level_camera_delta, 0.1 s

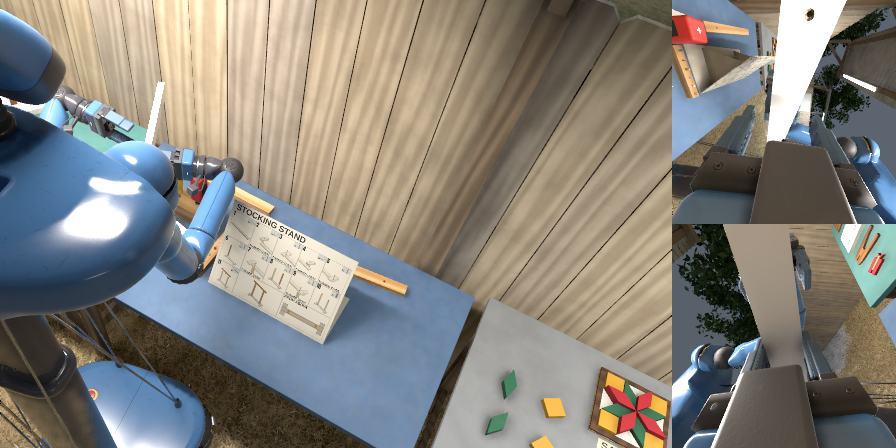R -352 1141 1090, -100 -5 -2, -5 97 22, 49. L -415 1123 1161, 91 14 -40, 5 -97 -22, 79. Base. Camera 1544, 12 77 63, 99 -15 0

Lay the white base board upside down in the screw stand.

R500499500500500500490 L515501493500500501500 B500500500
